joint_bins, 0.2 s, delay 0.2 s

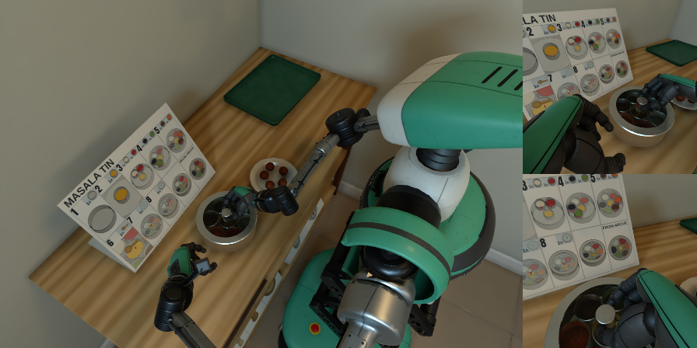R joints 54 9 -85 100 -1 -89 137, 459 135 82, 39 51 -77, 80 -61 0, 14, tips 16 26 124, 15 64 125, 6 45 63, -10 43 56, -22 41 51. L joints 82 93 -96 107 137 -46 -23, 403 302 153, -23 -57 -79, -92 38 0, 21, tips 15 -22 124, 15 -72 125, 7 -44 74, -10 -41 66, -21 -39 59. Torso joints 300. Base. Camera 111 535 999, 29 -51 -81, -87 -50 0

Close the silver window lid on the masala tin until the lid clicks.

128 128 128 128 128 128 128 0 129 128 128 128 128 128 128 128 128 128 128 128 128 128 128 128 128 128 128 128 128 128 54 128 128 128 128 128 128 128 128 128 128 128 128 128 128 128 128 128 128 128
